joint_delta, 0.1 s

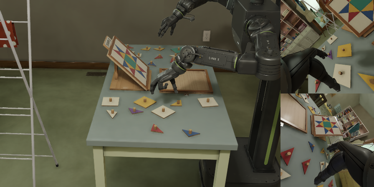R joints 100 81 -104 132 64 -41 9, 467 -238 140, 33 -9 -94, 66 74 16, 81, tips 13 -11 103, 20 89 104, 5 90 105, -9 33 56, -18 32 50. L joints 60 85 -64 115 65 -56 37, 488 377 103, 0 -1 -100, -100 1 0, 81, tips 13 11 103, 20 -89 104, 5 -90 105, -8 -33 55, -18 -32 50. Torso joints 648. Base. Camera 540 1665 797, 3 -88 -48, -100 -4 0

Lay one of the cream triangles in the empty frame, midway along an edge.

R493541502527615416567500t500500500m500500500r500500500l500500500 L500499500499500500500500t500500500i500500500m500500500r500500500l500500500 B500500500
